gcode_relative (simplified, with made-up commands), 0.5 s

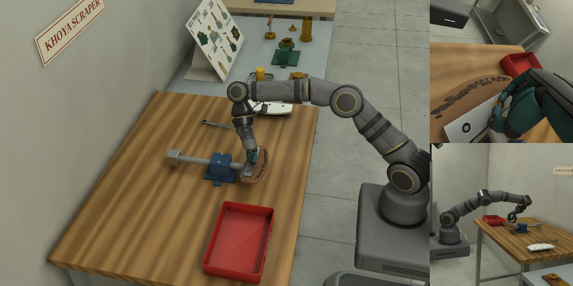R 515 -2 72, 0 0 -100, -40 92 0, 3, tips 15 27 90, 15 48 92, 6 37 54. Base. Camera 272 1031 1023, 25 -73 -63, -96 -28 -6

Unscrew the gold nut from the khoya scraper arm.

G91 G1 X0.4 Y-2.1 Z3.3 A-0.1 B0.0 C-43.7 S8.4
M100 (thumb) -0.1 -6.4 1.3
M100 (index) -1.3 8.3 1.8
